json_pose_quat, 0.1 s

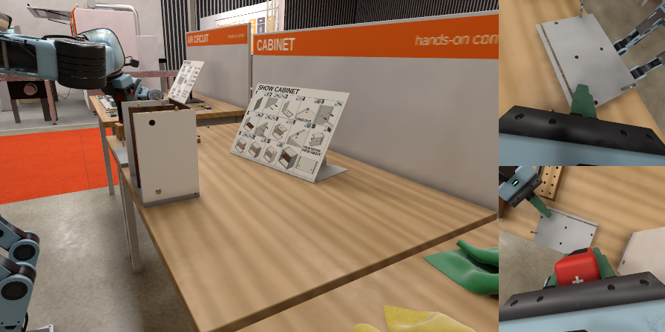R 479 -59 954, 29 18 -94, 53 -85 0, 42. L 556 116 791, -38 -56 -74, -82 58 -2, 0. Base. Camera 325 -1199 1139, 45 83 -33, 88 -47 1
{"right": {"position": [0.479, -0.059, 0.954], "rotation": [0.050, -0.947, -0.271, -0.168], "gripper": 0.042}, "left": {"position": [0.556, 0.116, 0.791], "rotation": [0.318, 0.426, -0.829, 0.174], "gripper": 0.000}, "base": [0.000, 0.000, 0.000]}

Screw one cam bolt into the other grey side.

{"right": {"position": [0.481, -0.059, 0.949], "rotation": [0.050, -0.950, -0.259, -0.167], "gripper": 0.032}, "left": {"position": [0.556, 0.116, 0.782], "rotation": [0.314, 0.429, -0.830, 0.168]}}
